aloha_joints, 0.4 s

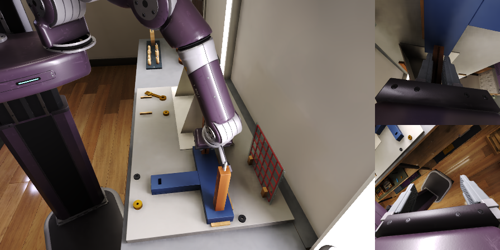R joints 12 -3 31 131 58 30 74, 320 -145 319, 16 40 -90, 67 -72 -21, 94. L joints 29 67 21 67 147 -53 -25, 342 456 93, -52 22 -83, -40 -92 1, 23. Torso joints 874. Base. Camera 749 143 602, -66 39 -64, 51 86 1
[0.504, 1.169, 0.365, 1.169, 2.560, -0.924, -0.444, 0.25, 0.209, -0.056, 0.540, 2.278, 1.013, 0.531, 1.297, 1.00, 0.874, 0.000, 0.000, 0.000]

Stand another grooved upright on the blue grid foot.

[0.504, 1.170, 0.365, 1.168, 2.560, -0.924, -0.446, 0.45, 0.209, -0.056, 0.540, 2.279, 1.013, 0.531, 1.297, 1.00, 0.874, 0.000, 0.000, 0.000]
